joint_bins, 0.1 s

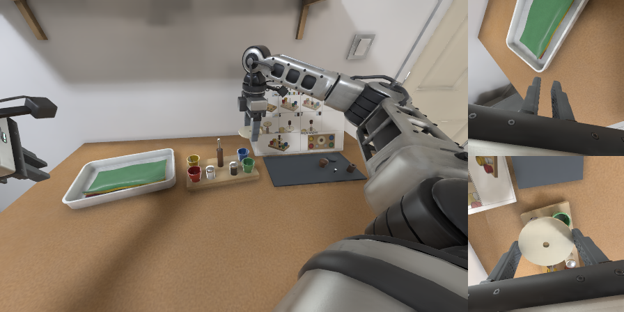R joints 94 63 -79 89 -88 103 -39, 463 -371 174, 1 1 -100, -91 41 0, 79. L joints 119 36 -107 104 -95 73 -21, 521 135 221, 50 0 -87, -87 0 -50, 18. Torso joints 346. Base. Head -35 38. Camera 110 -50 432, 64 -46 -61, -58 -81 0

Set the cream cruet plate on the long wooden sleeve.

128 119 128 123 127 128 133 171 128 128 128 128 128 128 128 42 128 128 128 128 128 128
